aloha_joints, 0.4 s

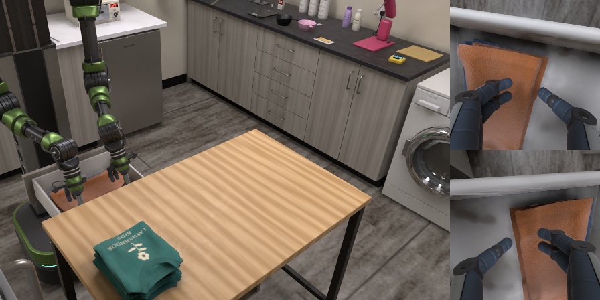R joints -18 8 78 -9 -60 -161, 509 -91 746, -23 -1 -97, -97 -2 23, 39, tips 0 -28 145, 12 27 146, -12 27 146. L joints -18 6 81 -14 -63 -151, 494 102 746, -23 -1 -97, 96 14 -23, 39, tips 0 28 145, 12 -27 147, -12 -27 146. Torso joints 667. Base. Camera 1804 -473 1851, -63 55 -56, 63 77 5
[-0.309, 0.102, 1.406, -0.241, -1.098, -2.636, 0.31, 0.000, 0.028, 0.145, 0.012, -0.027, 0.147, -0.012, -0.027, 0.146, -0.308, 0.142, 1.357, -0.152, -1.049, -2.808, 0.31, 0.000, -0.028, 0.145, 0.012, 0.027, 0.146, -0.012, 0.027, 0.146, 0.667, 0.000, 0.000, 0.000]

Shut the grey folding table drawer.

[-0.325, 0.050, 1.507, -0.295, -1.062, -2.605, 0.31, 0.000, 0.029, 0.145, 0.012, -0.027, 0.146, -0.012, -0.028, 0.147, -0.321, 0.079, 1.475, -0.193, -1.009, -2.784, 0.31, 0.000, -0.028, 0.145, 0.012, 0.027, 0.146, -0.012, 0.028, 0.146, 0.667, 0.000, 0.000, 0.000]
